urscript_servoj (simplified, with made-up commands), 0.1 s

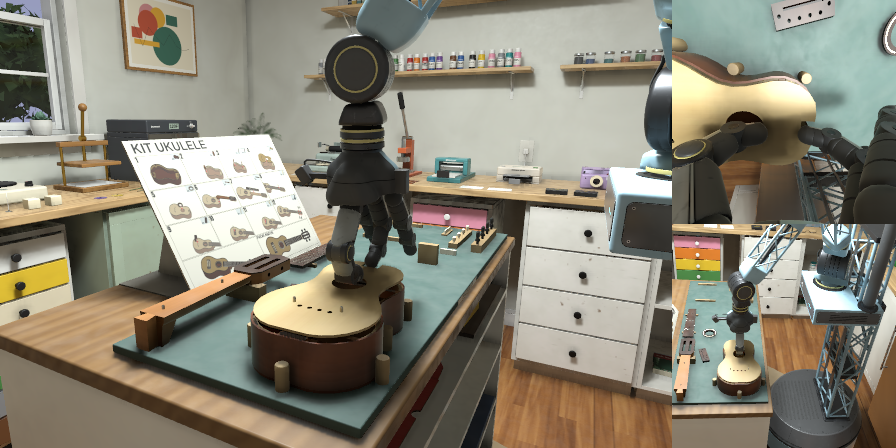R joints -65 33 -33 122 25 35 105, 468 312 91, 0 -7 -100, 0 -100 7, 35, tips 0 -31 158, 30 118 163, 0 27 160, -30 113 166. Torso joints 542. Base. Camera 197 908 307, 46 -86 -22, -88 -47 1
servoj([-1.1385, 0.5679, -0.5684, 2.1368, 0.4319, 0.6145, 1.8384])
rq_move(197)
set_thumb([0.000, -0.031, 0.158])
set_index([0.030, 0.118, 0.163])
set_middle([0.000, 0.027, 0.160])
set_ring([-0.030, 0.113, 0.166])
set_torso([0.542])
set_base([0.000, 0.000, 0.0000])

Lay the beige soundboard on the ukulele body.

servoj([-1.1208, 0.5680, -0.5530, 2.1431, 0.4484, 0.5996, 1.8195])
rq_move(221)
set_thumb([0.000, -0.029, 0.156])
set_middle([0.000, 0.021, 0.158])
set_base([0.000, 0.000, -0.0001])
